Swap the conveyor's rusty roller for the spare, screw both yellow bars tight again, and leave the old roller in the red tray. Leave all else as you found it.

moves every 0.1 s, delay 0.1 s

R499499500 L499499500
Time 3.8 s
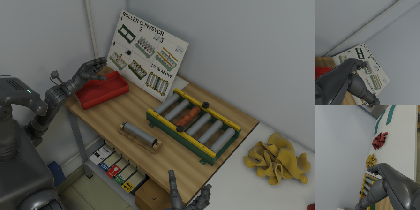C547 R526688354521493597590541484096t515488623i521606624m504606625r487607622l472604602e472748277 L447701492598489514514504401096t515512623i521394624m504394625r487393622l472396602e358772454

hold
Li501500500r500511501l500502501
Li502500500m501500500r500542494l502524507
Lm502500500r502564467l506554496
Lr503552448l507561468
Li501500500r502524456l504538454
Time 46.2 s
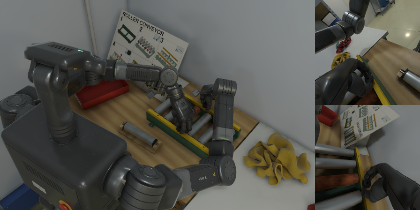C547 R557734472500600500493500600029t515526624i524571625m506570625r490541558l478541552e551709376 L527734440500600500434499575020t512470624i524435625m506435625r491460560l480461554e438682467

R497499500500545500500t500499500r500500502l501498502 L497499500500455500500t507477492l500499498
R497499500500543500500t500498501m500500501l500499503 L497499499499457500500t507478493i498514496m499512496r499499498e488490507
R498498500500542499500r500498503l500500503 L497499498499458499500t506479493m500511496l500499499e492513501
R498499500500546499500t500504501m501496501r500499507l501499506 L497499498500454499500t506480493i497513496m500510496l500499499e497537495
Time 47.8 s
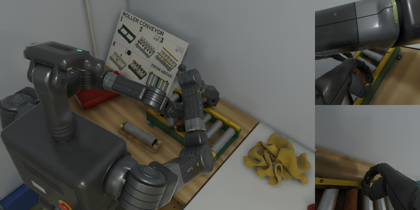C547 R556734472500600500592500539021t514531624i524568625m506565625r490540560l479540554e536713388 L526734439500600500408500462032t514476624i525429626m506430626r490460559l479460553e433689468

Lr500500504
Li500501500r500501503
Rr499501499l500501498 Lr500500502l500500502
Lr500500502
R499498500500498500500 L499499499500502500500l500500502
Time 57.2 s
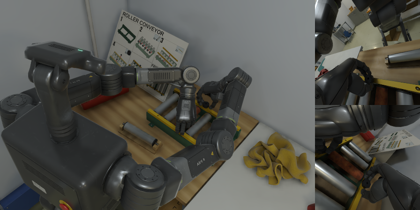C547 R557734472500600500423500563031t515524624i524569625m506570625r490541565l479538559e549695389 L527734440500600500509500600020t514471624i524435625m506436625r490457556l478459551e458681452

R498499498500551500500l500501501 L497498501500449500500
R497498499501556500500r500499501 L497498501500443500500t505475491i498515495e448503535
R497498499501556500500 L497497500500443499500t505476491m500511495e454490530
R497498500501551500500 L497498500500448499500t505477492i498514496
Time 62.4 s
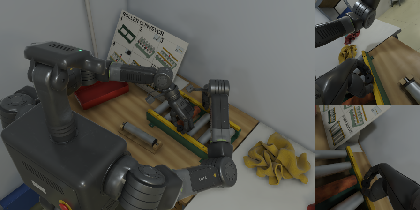C547 R557734472500600500500500600021t515530624i524566625m506565625r491540559l479540553e552709374 L527734440499600500428500570029t513475624i525430625m506431625r491460560l478460554e435685468

R498498500500445501500 L499499498499556500500i500505500m500500501r500500505e552485467
R498498499500448501500t502526490m499487495r499501499 L499499499499552499500t501497501i500505500m500499500
R498498499500460500500t501513496i499493498m499494498 L499498500500539499500t501500500i500501500m500501500
R497498499500478500500t501500500i500501500m501500500r500500501l500500501 L498498500501521500500t501491498i499504499m500506498r500500499l500500499
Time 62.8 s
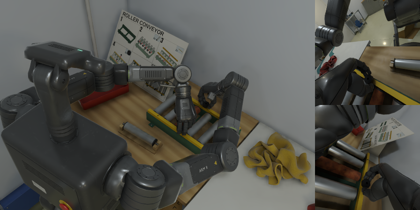C547 R557734472500600500435500576021t515530624i525566625m507565625r490541557l479541552e552698384 L527734440500600499492501600026t515474625i524433626m506431626r490460566l479461560e453682457

R497498499500504499500t500499500m501501500r501499501 L498498501501496500500t501482494i498508497m500510497r500500497l500500497
R498499498500528499500t500499500i500502500m501502500 L498499501501472500500t500487496i499506498m500506498e473503525
R498499498500545499500t500500499i500503500m500502500 L498499501501455500500t501485496i499507498m500507498r500500497l501500497
R497499498500553500500t501498500i500503500m500502500e501538468 L497498500500446500500t501483495i499510498m499509497r500500497l501499498
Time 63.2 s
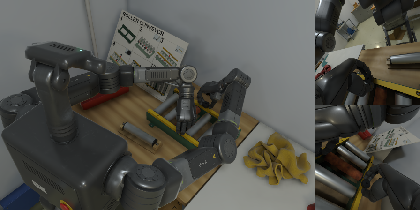C547 R557734472500600500432500573025t514527624i525567625m507567625r491540558l478541552e551697385 L527734440500600500496500600022t515471624i524434625m506434625r490460564l479461557e454681456

R498499499500557500500m499501499 L498498500500442499500t502479493i498512497m499511496l501499498
R499499500501555500500 L498498500500445499500t503476491i498513496m499513495r500500497l500500498e458487527
R499498500501549500500e490518495 L498498500500451499500t504473489i498514495m500514494l500500498
R498498500501544500500t500499500r500500501l500499501 L498498500500455500500r500499497l500500498
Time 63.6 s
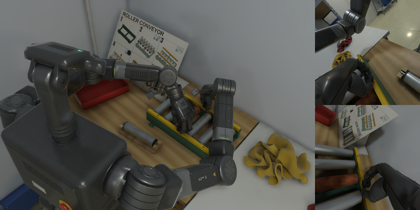C547 R557734472500600500495500600030t515526624i525570625m507570625r491540558l478541552e551710375 L527734440499600500432499574021t514470624i524435625m506434625r490460561l479460555e436681469

R498499500500542500500r499500502 L498498500500457499500t504474490i497514495l500499498
R498498500500541500500t500499500m500499501l500500502 L498498499500459499500r500499498l500499498e493491504
R498499500499541500500t500501501i499497500r499500507l501499506 L498499499500460499500e496513500
R498499500499547500500t500504501i499495500m500496501l501499506 L498499498500454500500r499499499l500499499e501539493
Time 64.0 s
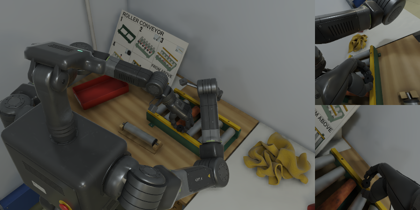C547 R557733472500600501549500587030t515525624i525570625m506570625r490540560l478540554e546714377 L526734440500600500404500526020t514470624i524435625m506434625r490459558l479459552e430673472

R498499501499552499500t500504500i499495500m500495500 L498498499500447500500t503478492i498512496m500512495e510545487
R498498500500541499500t500505500i499500500m500494500 L498498500500457499500t501491497i499505498m500505498r500499500
R498499499500522499500t500507498i499497499m500497498 L498498500501477499500t500501500i499500500m500501500r501501501l500501500
Rt502518494i499491497m499491495r500500497l500501498 L499498500501493500500t500501500i500499500m500499500
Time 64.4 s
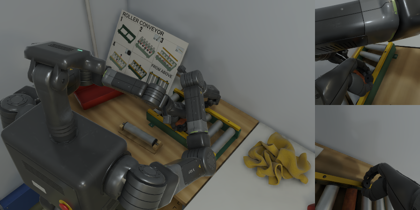C547 R556734472500600501591500541024t515528625i524568626m506567626r490540566l479539560e537714388 L526734439501600499407500464022t514470624i525434625m506433625r490458557l478458551e433687469

R499499499t503527489i498484495m499486493l501500497 Lt500502500i500499500m500499500
Rt503528489i498484495m499484494r500500497l501500497 Lt500502500i500499500m500498500
Ri498484495m500484494r500500497l501500498 Lt500502500i500498500m500498500
Rr500500497l500500498 Lt500502500
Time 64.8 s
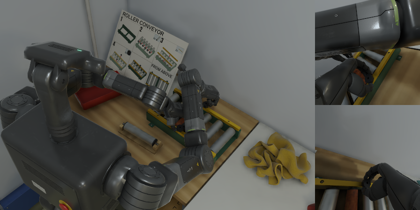C547 R556734472500600500592500538021t515531624i524566625m506567625r490540563l479539557e536714388 L526733440500600500408500461026t514473624i525432625m506431625r491459558l478459551e433687468

Rt502522492i498487496m500487495l500500498 L499499499i499499500m500500499
Rt501519493i498489497m499489496r500500497l500500498 Lt500502500m500501500r500500501l501500501
R500498499l500501498 L499500498r499500503l501501503
Rr500501497l500501498 Lm500500501r499501504l500501503
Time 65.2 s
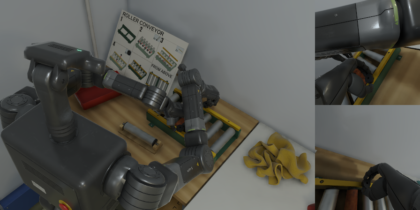C547 R556734472500600500592500539021t516530624i525566625m506567625r490540560l479539554e536713388 L526733440500600500408500462029t514475624i524430625m506431625r491459558l479459552e433687468

Lt501501501l500501506
Rr500501498l500501498 L500499499r500500502
Lr500500502
Lr500500502
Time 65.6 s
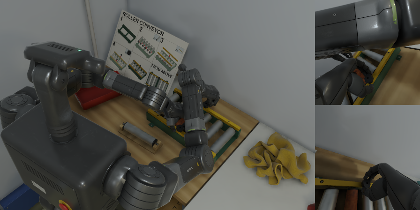C547 R556734472500600500592500539021t516530624i525566625m506566625r490541557l478541552e536713388 L526734439500600500408500462031t515476625i524430625m506430626r490460562l478461558e434687468

R500497499500493500500t501521493r500501499l500501499 L499499499500507500500r500500502
R500498499500475500500t501524491i497487496m500488495 L499499499500525500500r500500502
R500498498500459500500t501527489i497486495m500486494r500502499 L499499500500541500500e485486510
R500498498500451500500t501529488i497485495 L499498501500548500500
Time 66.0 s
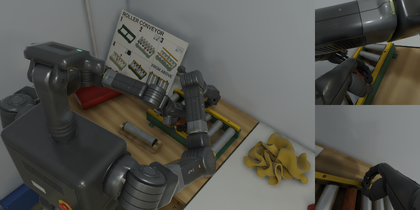C547 R557734472500600500584500555021t516530624i524566625m506566625r490542556l478542551e538714386 L526734439500600500402500479031t515476625i524430625m506430626r490460565l478461558e432686469

R500497498500452500500 L500498501500548499500
R500498498500453500500t501528489 L500498501500547499500l500500501
R500498499501453500500 L500498500499546499500r500500501
R501498499501452501500 L500498499500547500500
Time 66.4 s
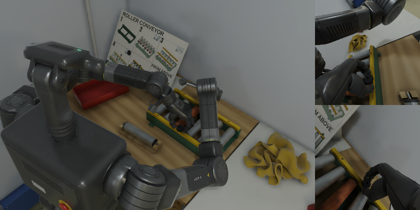C547 R557734472500600499537500593021t516531624i523566625m506566625r490543556l478542550e546714377 L526734440500600500408500540031t515476625i524430625m506430626r490460565l478461559e430682471

R501498499500450501500 L500499499500550500500
R501498499500446500500 L500499499500554500500
R500498499501444500500 L500500499499556500500t500495500i500504500m500505500
R500498499501445501500 L500499498500555499500t500494500i500505500m500506500e551484468
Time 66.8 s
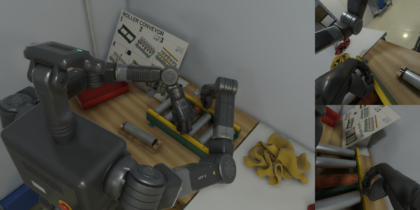C547 R557734472500600499471501596021t516531624i523566625m506566625r490543556l478542550e551708376 L527734440499600500452500588030t515476625i524430625m506431626r490460566l478461559e439685466

R500498499500449501500t500525491i499486496m500487495 L500498499500551499500t500494500i500505500m500506500
R500497499500462500500t500512497i499493499m500494498 L499497500501537499500t500497499i500501500m500502499
R499497499t500499500i499500500m500499500 L499498499500520500500t500485495i499506498m500507496r500499498l501500499
R499498499501506500500t500499500i499501500m500501500 L499499500501494500500t501474490i498511496m500511494r500500497l501500497
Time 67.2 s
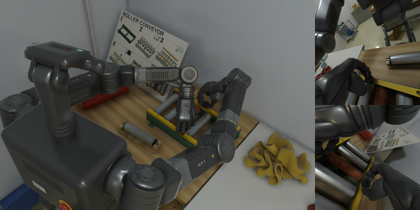C547 R557734472500600500423500564022t516530624i524567626m506567625r490543556l478542550e550696388 L527734439500600499508501600024t517473625i524434626m506435626r490460566l478461559e457681454

R498498499500529500500t500498500i500501500m500501500 L498498500501470500500t501469488i498513496m499513494e472504527
R499499498500545500500t500498499i500502499m500502499 L498498500501454500500m499513494r500500497
R498499499500554500500i500502499m500502499 L498498500500446500500t501470488i498513496m499514494r500500497l501500498
R498499499500557500500t500498500 L499498500500443499500l501500498e451496533
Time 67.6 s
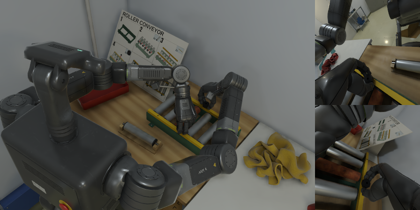C547 R557733472500600500453500588027t516528624i523570625m506569625r490543556l478542550e552702382 L527734440499600500470500595020t516471624i523436625m506436625r490460562l479461557e449682460

R497498499501553500500m500501500 L498498499500446499500r500500497l500500498e459484527
R497498500501549500500m500499500 L498498499500451499500l500500498
R498499500500545500500t500498500i500499500r500498502l501498502 L499498499500455500500t501472489r500499497l500500498
R498499500500542500500 L499498499500458500500
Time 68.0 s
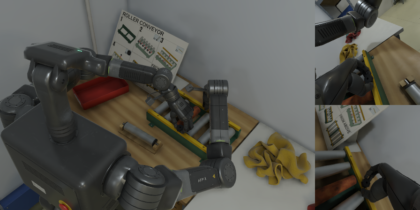C547 R557733472500600500519500598030t516526624i523571625m506570625r490543556l478542551e551711374 L527734439500600500417500556020t515471624i523436625m506435625r490460559l479460554e433678471

R498499500500541500500r500498503l501498502 L498498499500459500500t502473490i499512496m500514495l500499498e495492503
R498499500500541500500t499501500m500498500r500499509l500499508 L498498498499459500500e496515500
R498499501500547500500t499503500i500497500m500496500 L499499498499452500500t502474491i499511497m500514495r499499499e502541493
R498498501499552500500 L499498499500447500500t502480493i499508497m499511495e511545487
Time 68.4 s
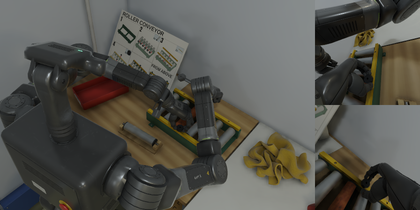C547 R557734472500600501567500575029t515525624i523570625m506569625r491540562l479539556e546713378 L527734439500600500400500506020t514471624i524436625m506434626r490459557l479460552e430674472

R498498500499540499500t500503500i500497500m500496500 L499498499500459499500t501492498i499503499m500505498r500499500
R498498499499521499500t500503500i500502500m500496500 L499498499500478500500t501500500i500499500m499500500r501501501
Rm501500500 Lt501501500i500499500m500499500
R499499499500501500500t501506499i500497500m500498499r500500499l501500499 Lt501502500i500498500m500499500
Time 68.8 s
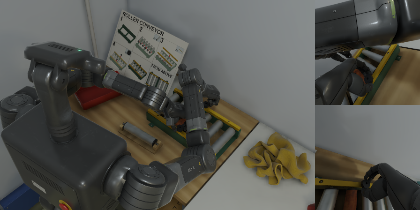C547 R557733472500600500592500539024t515528624i524569625m506565625r490540566l478539560e538712388 L527734439501600499408501462023t514472624i524434625m506433626r491459557l479459552e433686469

Rt501512497i499493499m500494498r500500497l501500497 L498499500t501502500i500498500m500498500
R499499500i499493499m500493498 Lt500503500i500497500m500497500
Rt501514496i499493498m500492497r500500497l501500497
Rt502517494i499492497m500492496r500500497l501500497
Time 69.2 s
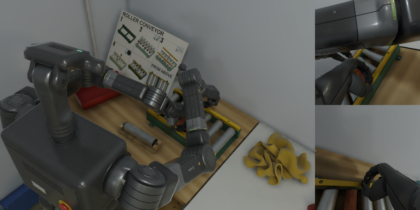C547 R557733472500600500592500538021t515529624i523567625m506564625r490540563l479539557e538712388 L526734439500600499408500462029t514475624i524431625m506429626r491460558l479459552e434686469

Rt502519494i499491498m499491496 Lt500502500m500500499r499500503l500502502
Rt502521493i499490497m499489496r500500497l500500498 L499499500t501501500r499500504l500501505
Ri499489498r499500497l500500498 Lr500501504l500501505
R499499500t503522493i499489497l500500498 Lm500501500r500499504
Rt503522492r500501497l500501498 L499499500r500499504
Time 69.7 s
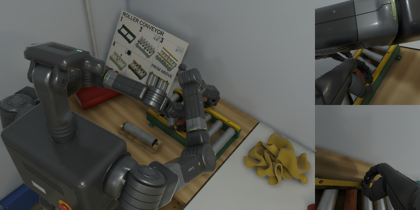C547 R557733472500600500592500538020t515530624i523566625m506564625r490540560l479539554e538712388 L526734439500600499408500462031t515476624i524431625m506430625r490460561l478461556e434686469

Rt503523492i499489497r500501498 Ll501500502
Rt503524491m500489495l500501499 Lr500500502
R499499500500491500500t503525491i498488496m500488495r500501499l500501499 L499499500500508500500
R499499500500473500500t504527489i498486495m500487494 L499499500500527500500l500500501
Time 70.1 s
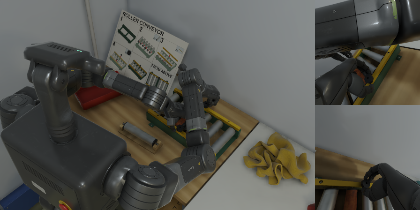C547 R557733472500600500592500538020t515530624i524566625m506563625r490541557l479540552e538712388 L526734439500600500408500462030t515476624i524431625m506430625r490459565l479461558e434686469

R499499500500457500500t504528489m500486494r500501499l500501499 L499499501500543500500l500500501e486484510
R499499500500452500500r499502499 L499499501500548499500
R499499500500454500500i498486496 L500498501500546499500
R499499499500455500500 L500498500500545499500
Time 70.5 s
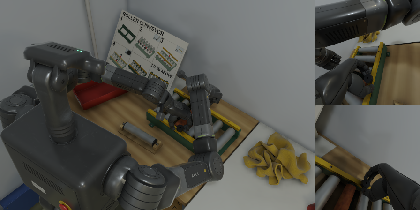C547 R557733472500600500567500574020t515530624i524566625m506563625r490542556l478542551e544713380 L526734439499600500400499505030t515476624i524431625m506430625r490459566l479461559e430682471

R498498499500455501500 L500498500500545499500
R499498499500455501500 L499499500499545499500
R499498500500453501500 L499499500499547500500
R498498499500448500500 L499498500500553500500
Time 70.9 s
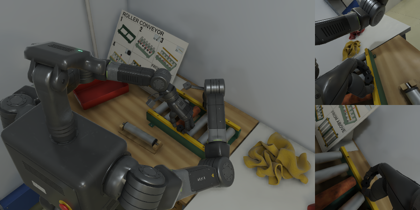C547 R557733472500600499515501599020t515530624i524566625m507564625r490543556l478542551e551711375 L527734440500600500419500558030t515476624i524431625m506430625r490459566l479461559e433684470

R498497499501444500500 L499498499500557500500t500497500i500503500m500503500
R498497499501445500500 L499499498500556499500t500496500i500504500m500505500e552486467
R498497500500448501500 L499499499500551499500t500496500i499499500
R498497499500461500500 L499498500501538499500t500499500m500505500
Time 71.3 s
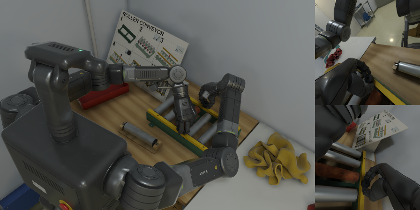C547 R557733472500600500448500585020t515530624i524566625m507564625r490543556l478542551e552702381 L527734440499600499476501597026t515474624i524433625m506433625r490459566l479461559e448684460

R498497499500478500500 L498499499500522500500t500494499i499503500m500502499
L498499500t501483495i499510498m500506497r500500497l500499498
Lm500506497l501500497
R498498499500500500500 Lt501487496l501500497
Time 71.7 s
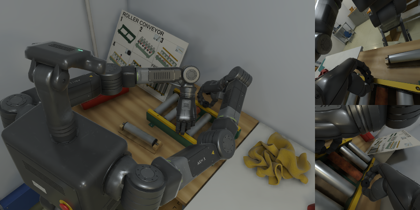C547 R557733472500600500422500562020t515530624i524566625m507564625r490543556l478542551e550693390 L527734440500600499511501599022t515472624i523434625m506436625r490459565l479461559e459680452

Lt502485495i499508498m500507497r500500497l501500498
Lt502482494i499510497m500508497l500500498
L498498500501495500500r500500497l500500498
L497498500501476500500t502481494i499511497m500509497r500500497l500500498e476502524
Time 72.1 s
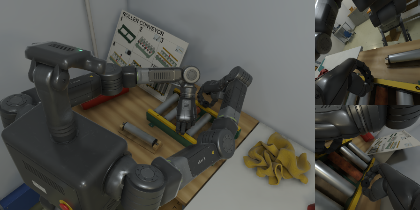C547 R557733472499600500421499562020t515530624i524566625m507564625r490543556l478542551e550693390 L527734440499600499511501599021t515471624i523434625m506436624r490460561l479461555e459680452

R498497498 L497498500501456500500l500499498
L496498500500443499500t502479493i498511497m500509496r500499497l500499498
R498496499 L497498500500441499500t504475491i498513496m499512495l500499498e447499536
L497498500499445499500t505472489i498515495m499514494e457486528
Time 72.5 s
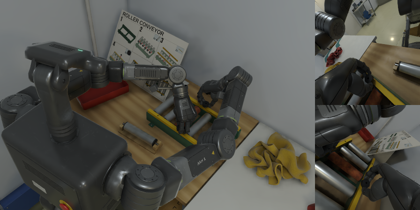C547 R557732472500600500422500562020t515530624i524566625m507563625r490543556l478542551e550693389 L527734440499600501457499590020t514471624i524435625m506436625r491459558l479460553e446682463

L498498499499451499500r499499499l500499499
R499497499 L498497499500455499500t506472489
L498497499500458500500r499499499l500499499
R499497499 L498497498500460500500e493484505
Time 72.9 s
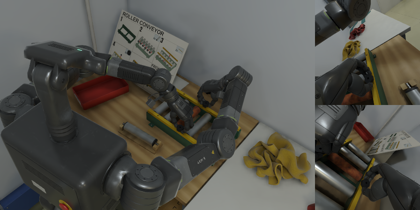C547 R557732472499600500422500562020t515530624i524566625m507563625r490543556l478542551e550693390 L527734440500600500412500547019t514470624i524435625m505436625r490458557l478459551e432676471

L498497498500460500500e496504502
R499497499 L498497497500456499500e500529497
R498496499 L498496498500448499500e508538491
L499495498500454499500
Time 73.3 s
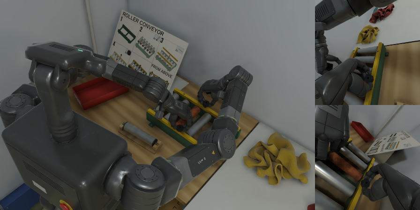C547 R558731472499600500422500562020t515530624i524566625m507563625r490543556l478542551e550693390 L526734440500600499400500494019t514470624i524435625m505436625r490458556l478458551e430676472

L499495498501472499500
L499495498501490500500
Lt507473489i497516495r500499500
hold
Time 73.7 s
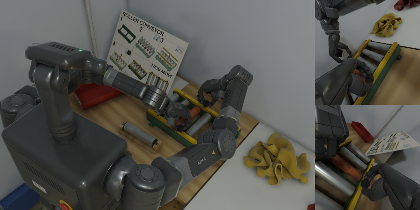C547 R557731472499600500422500562020t515530624i524566625m507563625r490543556l478542551e550693390 L526734440500600500408500461019t514470624i524434625m505436625r490458556l478458551e434683469

hold
hold
L500496498
R498498498
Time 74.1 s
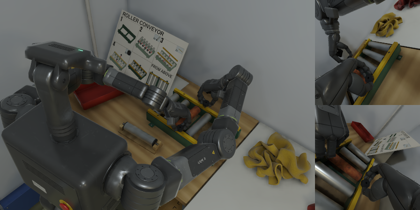C547 R557731472499600500422500562020t515530624i524566625m507563625r490543556l478542551e550693390 L526734440500600500408500461020t516470624i524434625m505437625r490457556l478458551e434683469

hold
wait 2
L500497498t502486496i499509498m500507498
L500499498500502499500t500499500i500500501m500501500
L500499498500518500500t500501500i500499500m500499500
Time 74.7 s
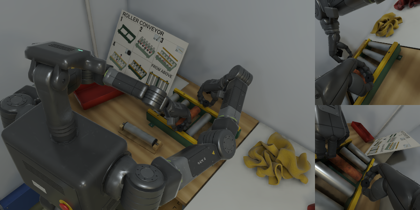C547 R557731472499600500422500562020t515530624i524566625m507563625r490543556l478542551e550693389 L526734440500600500408500461020t516470624i524434625m505437625r490457556l478458551e434683469

L499500498500536500500t500501500i500498500m500498500e487487508
L499500499500547500500t501501499i500498499m500498499
L499499500500547500500t501502500i500498500m500498500
L500499500500543500500t500503500i500497500m500498500
